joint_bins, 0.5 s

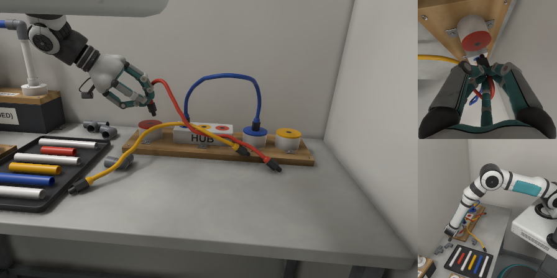R joints -48 65 86 111 -58 -45, 588 286 132, 58 -54 -61, 56 -28 78, 14, tips 0 -14 144, 11 -4 144, 12 11 146, -12 11 146, -10 -3 144. Torso joints 891. Base. Camera 42 -190 321, 82 42 -39, 47 -88 4

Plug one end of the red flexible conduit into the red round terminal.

128 131 125 128 127 128 1 128 128 128 128 128 128 128 128 128 128 128 128 128 128 128 128 128 128 128
